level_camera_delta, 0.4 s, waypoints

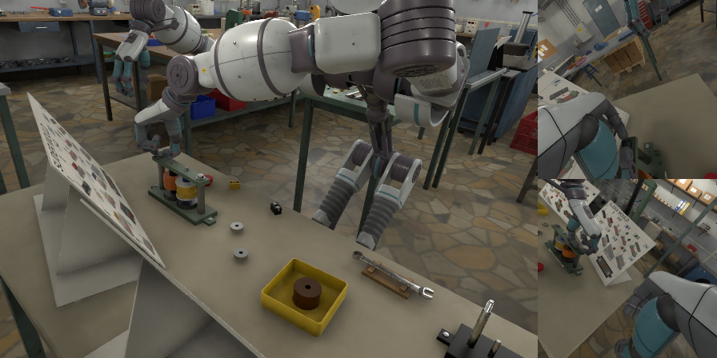R -396 312 1144, 0 100 0, -37 0 -93, 44, tips 21 26 153, 30 90 155, 6 90 154. L -252 404 850, 1 100 0, 95 -1 -32, 5, tips 24 -40 133, 26 -76 135, 9 -54 92. Base. Camera 514, 3 47 88, 100 -7 0

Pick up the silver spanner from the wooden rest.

R500500500500500500501t500500500i500500500 L502499501499443500501t500500500i500500500m500500502 B500500500
